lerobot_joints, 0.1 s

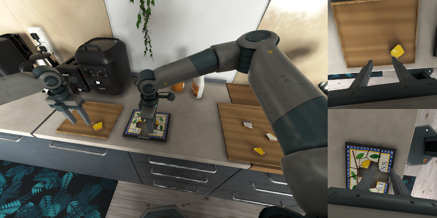R joints 99 14 -107 109 -88 73 18, 513 11 71, 1 0 -100, -96 26 -1, 51. L joints 87 59 -92 106 87 -86 36, 578 369 72, 0 0 -100, -18 -98 0, 63. Torso joints 758. Base. Head -6 46. Camera 136 -6 584, 69 -7 -72, -10 -99 0
{"right_j1.pos": 98.6, "right_j2.pos": 14.5, "right_j3.pos": -107.1, "right_j4.pos": 109.1, "right_j5.pos": -87.5, "right_j6.pos": 73.0, "right_j7.pos": 18.3, "right_grip.pos": 40, "left_j1.pos": 87.0, "left_j2.pos": 58.9, "left_j3.pos": -92.2, "left_j4.pos": 105.5, "left_j5.pos": 87.0, "left_j6.pos": -85.9, "left_j7.pos": 36.2, "left_grip.pos": 49, "t1.pos": 758.3, "forward.pos": 0.0, "left.pos": 0.0, "turn_left.pos": 0.0, "pan.pos": -5.9, "tilt.pos": 46.0}

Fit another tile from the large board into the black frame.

{"right_j1.pos": 99.5, "right_j2.pos": 25.7, "right_j3.pos": -108.6, "right_j4.pos": 117.5, "right_j5.pos": -89.0, "right_j6.pos": 73.3, "right_j7.pos": 11.0, "right_grip.pos": 40, "left_j1.pos": 87.0, "left_j2.pos": 58.9, "left_j3.pos": -92.2, "left_j4.pos": 105.5, "left_j5.pos": 87.0, "left_j6.pos": -85.8, "left_j7.pos": 36.1, "left_grip.pos": 49, "t1.pos": 758.7, "forward.pos": 0.0, "left.pos": 0.1, "turn_left.pos": 0.0, "pan.pos": -5.8, "tilt.pos": 46.0}
